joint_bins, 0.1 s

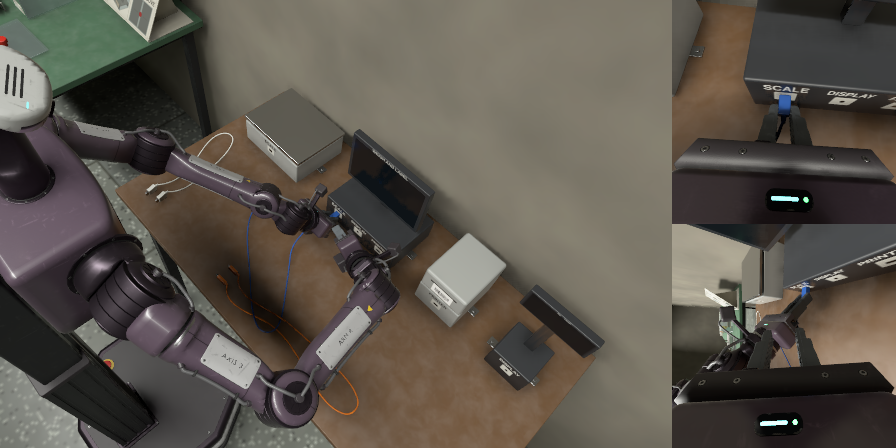R joints 29 57 -37 82 -51 26 -77, 558 -225 963, 35 81 -47, 12 -54 -83, 30. L joints 52 -8 -84 48 -11 -56 -86, 630 -123 852, 71 1 -71, 1 -100 0, 15. Torso joints 806. Base. Camera 38 -641 2069, 41 34 -85, 73 -68 8

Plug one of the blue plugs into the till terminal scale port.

127 129 128 129 128 128 128 69 128 130 126 132 129 127 128 0 128 128 128 128
